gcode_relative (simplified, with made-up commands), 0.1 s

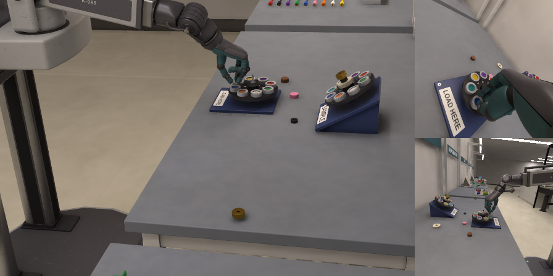R 616 -1 81, 0 0 -100, 87 50 0, 7, tips 16 39 121, 24 61 122, 6 59 122, -9 32 78, -18 32 70. Base. Camera 969 -1817 831, -21 87 -45, 98 20 -7

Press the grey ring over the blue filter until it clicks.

G91 G1 X0.0 Y0.0 Z0.0 A0.0 B0.0 C0.0 S8.5
M100 (thumb) -1.0 -6.8 2.9
M100 (index) 0.7 3.4 0.8
M100 (middle) 0.0 3.0 1.5
M100 (ring) 0.0 0.6 1.6
M100 (little) -1.0 1.0 1.7
